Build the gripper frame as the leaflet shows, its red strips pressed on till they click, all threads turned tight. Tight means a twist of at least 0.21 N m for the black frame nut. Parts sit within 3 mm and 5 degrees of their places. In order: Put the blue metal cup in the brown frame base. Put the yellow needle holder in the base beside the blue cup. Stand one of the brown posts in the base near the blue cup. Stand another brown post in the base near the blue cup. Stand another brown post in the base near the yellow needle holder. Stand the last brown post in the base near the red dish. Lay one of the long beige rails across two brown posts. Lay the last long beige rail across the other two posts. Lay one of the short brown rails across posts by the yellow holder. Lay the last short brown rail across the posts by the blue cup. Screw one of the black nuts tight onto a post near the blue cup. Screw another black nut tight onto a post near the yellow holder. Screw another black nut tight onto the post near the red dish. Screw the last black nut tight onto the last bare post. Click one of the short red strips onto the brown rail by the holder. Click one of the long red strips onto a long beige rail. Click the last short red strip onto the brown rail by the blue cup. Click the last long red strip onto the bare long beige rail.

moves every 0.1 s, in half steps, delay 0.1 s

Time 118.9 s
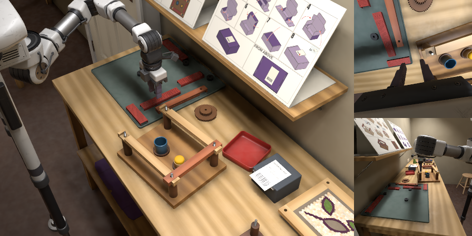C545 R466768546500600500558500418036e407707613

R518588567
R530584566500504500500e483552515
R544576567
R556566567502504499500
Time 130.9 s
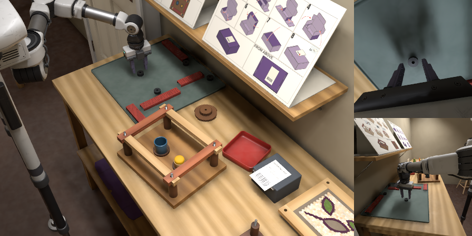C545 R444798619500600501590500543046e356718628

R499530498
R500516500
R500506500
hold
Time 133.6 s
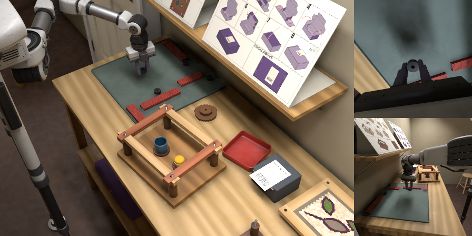C545 R450787602500600501592499538028e363713627

R537464401498510501500
R539464403500512500500
R537464404500514500500
R537466404499520498500
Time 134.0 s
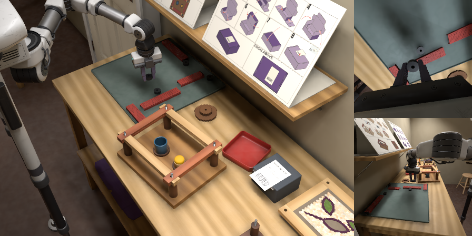C545 R458779581500600501595500530028e377709625

R536470407497524499500
R534476415497530499500
R530480423500534500500
R532476419500532500500e570496468
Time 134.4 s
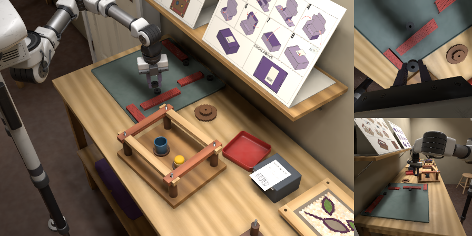C545 R465773562500600500599500512028e393706620

R536472410499526498500e574500463
R537472404499518498500
R534472408500514500500
R530476423
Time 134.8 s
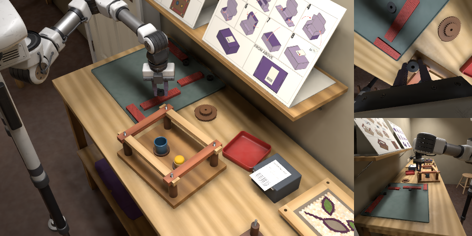C545 R472768543501600500600499495028e408705612

R522486441
R511506469
R503520489
R500516500
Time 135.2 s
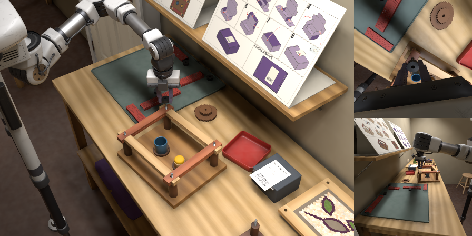C545 R476766533500600500600500493028e419703604

R500506500
hold
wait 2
R500508500500502500500
R502516499
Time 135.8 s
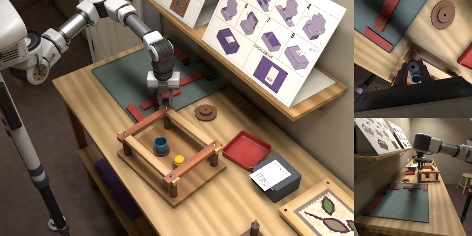C545 R476768533500600500600500492028e419704604

R502520499
R501518502
R498516501
R500514500500508500500
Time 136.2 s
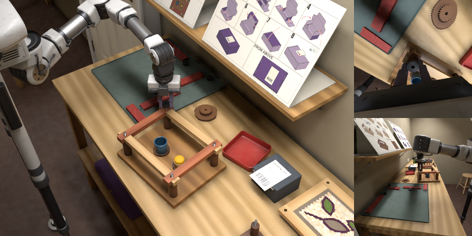C545 R476772533500600500600500492027e419706604

R500508500500546500500
R500504500500588500500
R500504500500610500500
R502504499500616500500
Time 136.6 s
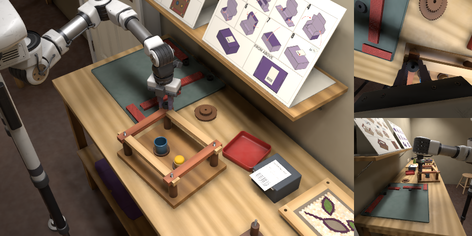C545 R476773533500600500588500452027e419708604

R502504499500618500500e504524502
R502504499500618500500
R502504499500616500500
R502504499500616500500
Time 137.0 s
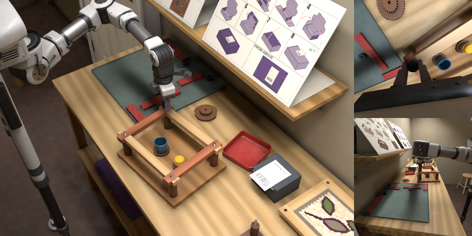C545 R476773533500600500524500403027e420712605

R502504499500618500500
R503504498500618500500e504520500
R503504498500616500500
R502502496500616500500
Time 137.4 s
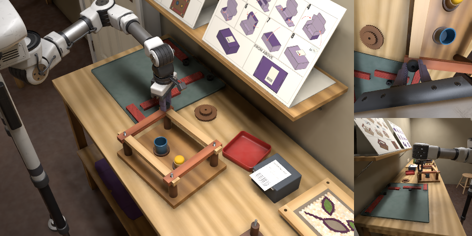C545 R476773533500600500444500417027e420715605

R502502496500618500500
R502502496500618500500
R502502496500618500500
R502502496500618500500e505518497
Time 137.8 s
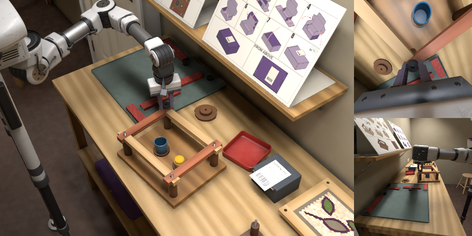C545 R476773534500600501401500485027e421717605

R501502497500618500500
R500502496500616500500
R500502496500616500500
R500502496498618501500
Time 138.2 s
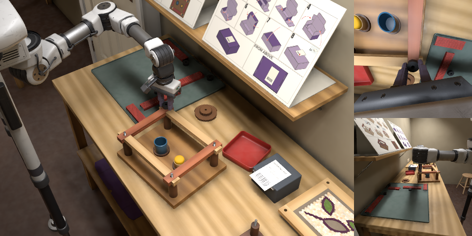C545 R476773534500600501422500563027e421719605

R500502496499618503500
R500502496501618502500
R498502497500618500500e502512499
R499502498501618502500
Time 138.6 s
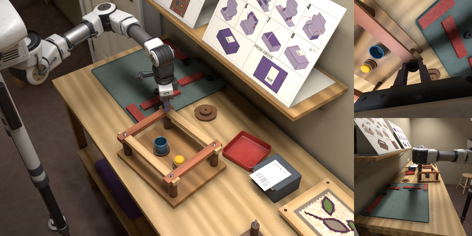C545 R476773533501600501495499600027e421721605

R499502498501618502500
R499502498501610502500
R499502498501570502500
hold
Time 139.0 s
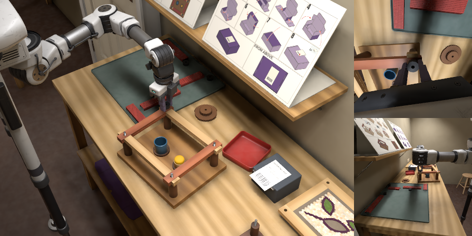C545 R476773533500600500567499574027e421722605

R499502498500504500500
hold
R499502498500500500510
hold
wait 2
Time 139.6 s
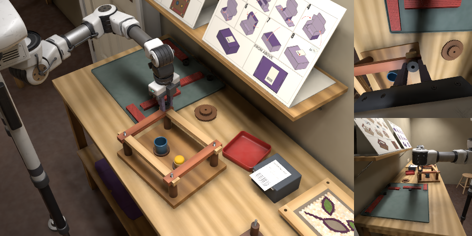C545 R476773533501600500571499570027e421722605

hold
hold
R501500502500492500500
R501500502500454500500
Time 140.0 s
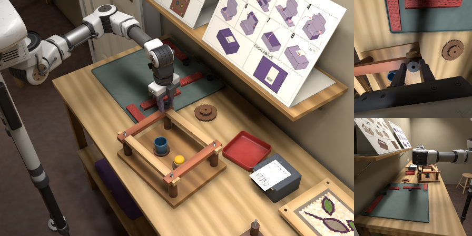C545 R476773533501600500571499571037e421723605

R500500500500412500500e500498500
R500498500500390500500
R500500500500384500500
R500500500500384500500
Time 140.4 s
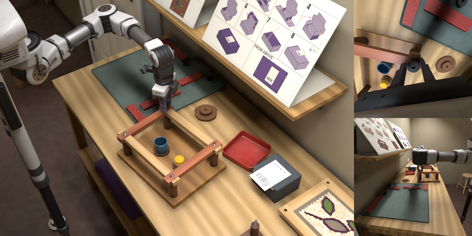C545 R476773533500600501526499596037e421722605

R500500500500384500500e500498500
R500500500500384500500
R500500500500384500500
R500500500500386500500
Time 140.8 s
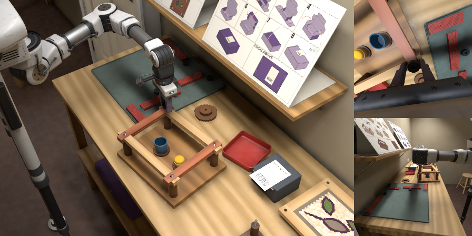C545 R476773533500600501446500584037e421721605

R500500500500386500500
R500500500500384500500
R500500500500384500500e498492501
R500500500502384499500
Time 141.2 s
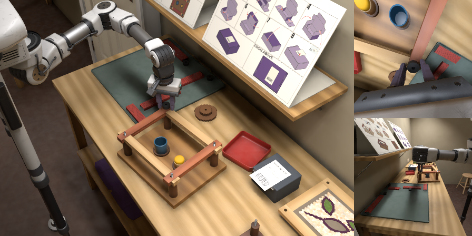C545 R476773533500600501401500517037e421718605

R500500500502384499500
R500500500499386498500
R500500500499386498500e497494502
R500500500500384500500
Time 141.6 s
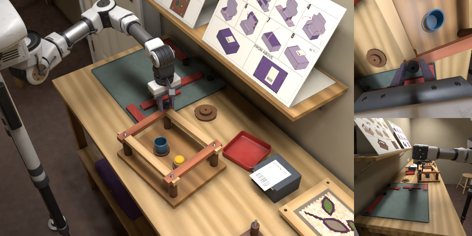C545 R476773533500600501421500438037e421716605

R500500500500384500500
R500500500500384500500
R500500500500384500500
R500500500500386500500
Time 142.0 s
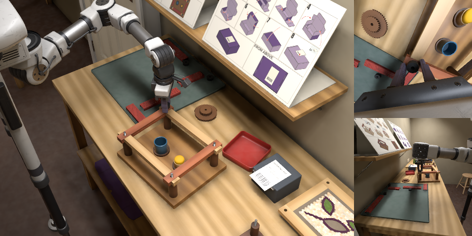C545 R476773533500600500493500400037e420713605

R500500500502386499500e499488498
R500500500502384499500
R500500500500384500500
R500500500500384500500
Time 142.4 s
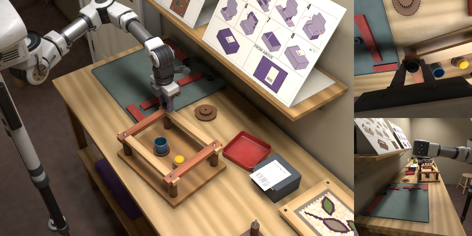C545 R476773533500600501569500427037e420710604

R500500500500384500500
R500500500500386500500
R500500500502392499500e497486499
R500500500500430500500
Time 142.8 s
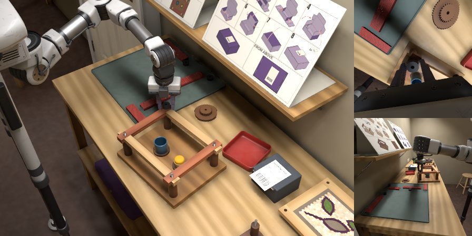C545 R476773533500600500600500502037e420706604

hold
R500500500500496500500
hold
hold
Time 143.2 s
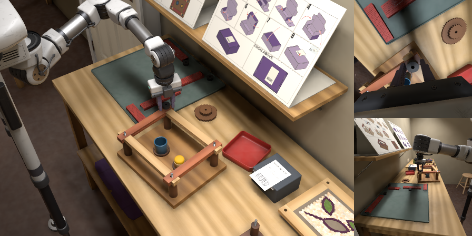C545 R476773533500600500594500533037e420705603

R500500500500500500479
hold
hold
hold
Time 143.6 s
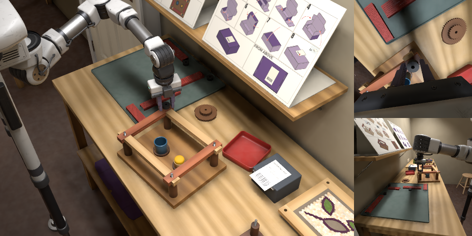C545 R476773533500600500594500533030e420705603

R500500500500508500500
R500500500500548500500
R500500500500590500500
R500500500500612500500
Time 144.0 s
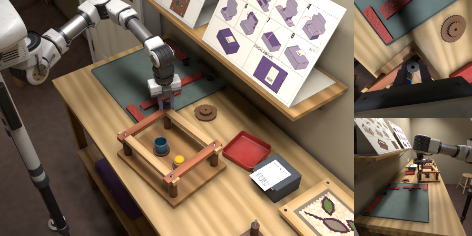C545 R476773533500600501598500520029e420706603

R500498500500614500500
R501498502500616500500
R503498501500616500500
R503498501500616500500e502522503
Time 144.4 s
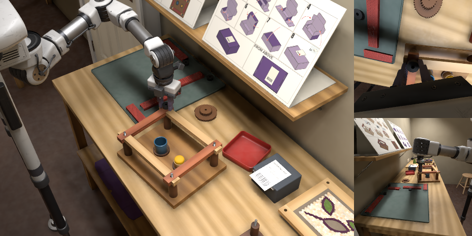C545 R476773533500600501582500442029e420709604

R502498499500616500500
R502498499500616500500
R502498499501616502500
R502498499501616502500
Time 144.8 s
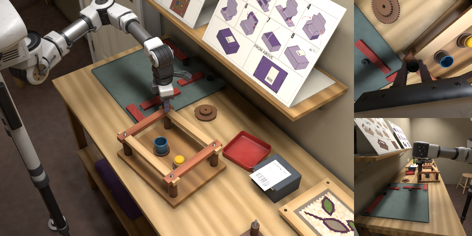C545 R476774533500600500512500401029e420713605

R503498498501616502500
R503498498500616500500e503518501
R502498496500616500500
R502498496500616500500
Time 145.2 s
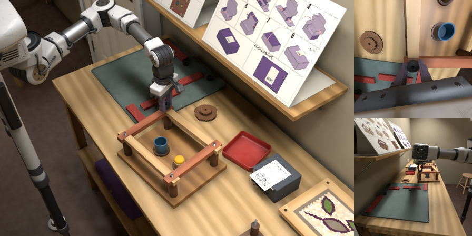C545 R476774534500600501434501424029e420716605

R502498496498616501500
R501498494498616501500
R500498496500618500500
R500498496498618501500
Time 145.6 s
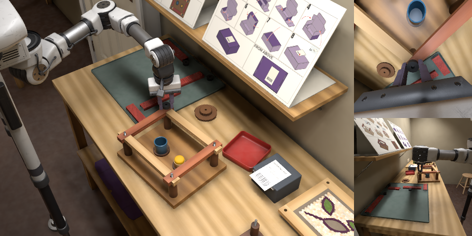C545 R476774534500600501400500498029e421718605

R500498496499616503500e505516497
R500498496501616502500
R500498496501616502500
R498498497501616502500
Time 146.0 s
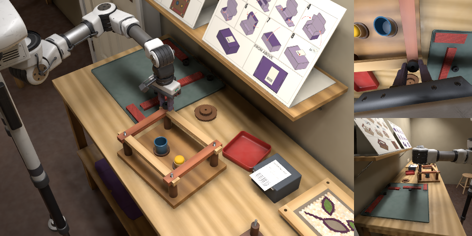C545 R476774534501600501432500573029e421721605

R498498497501616502500
R498498497501618502500
R498496497501618502500
R498496497501616502500e503510498
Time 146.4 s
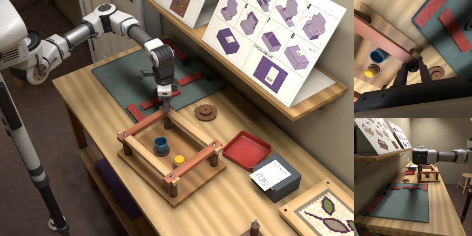C545 R476774533501600500508500600029e421722605

R497496499501608502500
R497496499501570502500
hold
hold
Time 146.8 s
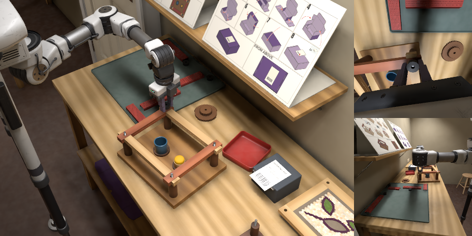C545 R476774533500600500571500570029e421724605

hold
R499496498503500501510
R497496499503500501508
R497496499500500500500
hold
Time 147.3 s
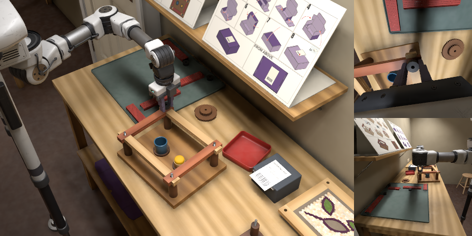C545 R476774533500600500573500569029e421723605

hold
hold
R503502501501476502500
R500500500500430500500
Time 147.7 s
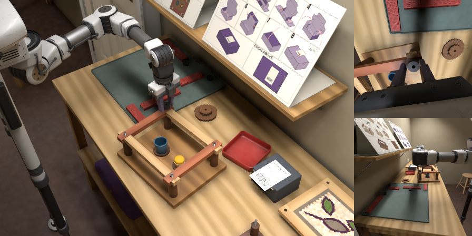C545 R476773533500600500573500569037e421723605

R500500500502398499500
R500500500500386500500
R500500500500384500500
R500500500500384500500e500500500
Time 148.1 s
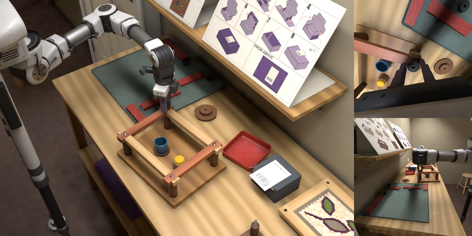C545 R476773533500600501519499598037e421722605

R500500500500384500500
R500500500500384500500
R500500500500384500500
R500500500502384499500
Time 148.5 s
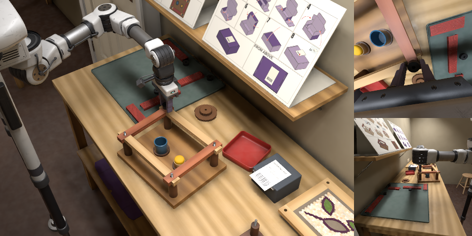C545 R476773533500600501439499579037e421721605

R500500500502384499500
R500500500499384498500
R500500500499384498500e498498501
R498500501500384500500
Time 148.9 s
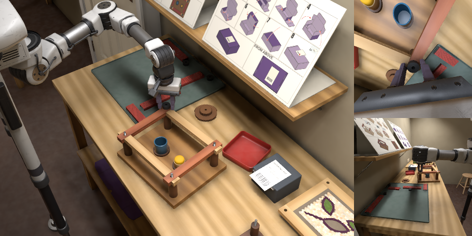C545 R476773533500600501400500508037e421718605

R500500500500384500500
R500500500500384500500
R500500500500384500500
R500500500500384500500
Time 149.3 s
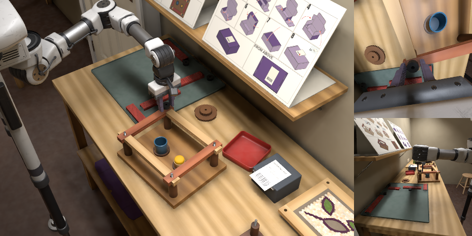C545 R476773533500600501427500431037e421717605

R500500500502384499500
R500500500502384499500
R500500500499384498500e499492498
R500500500499384498500
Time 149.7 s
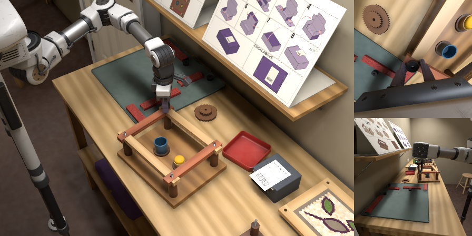C545 R476773533500600501502501400037e421713605

R500500500500384500500
R500500500500384500500
R500500500500384500500
R500500500500384500500
